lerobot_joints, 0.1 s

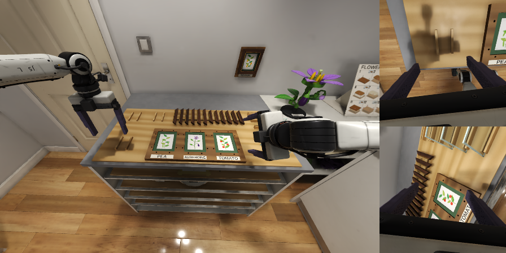R joints 115 55 -125 133 -135 63 -7, 506 -218 135, 69 1 -73, -72 -16 -68, 116. L joints 113 47 -123 77 -68 84 29, 512 355 124, -10 -2 -99, 11 -99 0, 115. Torso joints 387. Base. Head 3 43. Camera 153 4 501, 73 3 -68, 4 -100 0
{"right_j1.pos": 115.4, "right_j2.pos": 55.2, "right_j3.pos": -124.8, "right_j4.pos": 132.7, "right_j5.pos": -135.1, "right_j6.pos": 63.5, "right_j7.pos": -7.3, "right_grip.pos": 90, "left_j1.pos": 113.5, "left_j2.pos": 47.4, "left_j3.pos": -122.8, "left_j4.pos": 76.9, "left_j5.pos": -67.9, "left_j6.pos": 84.4, "left_j7.pos": 28.9, "left_grip.pos": 90, "t1.pos": 387.1, "forward.pos": 0.0, "left.pos": 0.0, "turn_left.pos": 0.0, "pan.pos": 2.5, "tilt.pos": 43.0}

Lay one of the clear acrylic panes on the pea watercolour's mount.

{"right_j1.pos": 116.7, "right_j2.pos": 58.5, "right_j3.pos": -123.3, "right_j4.pos": 133.5, "right_j5.pos": -132.3, "right_j6.pos": 64.5, "right_j7.pos": -30.5, "right_grip.pos": 90, "left_j1.pos": 113.5, "left_j2.pos": 47.4, "left_j3.pos": -122.8, "left_j4.pos": 77.0, "left_j5.pos": -68.0, "left_j6.pos": 84.4, "left_j7.pos": 29.0, "left_grip.pos": 90, "t1.pos": 387.1, "forward.pos": 0.0, "left.pos": 0.0, "turn_left.pos": 0.0, "pan.pos": 2.5, "tilt.pos": 43.0}
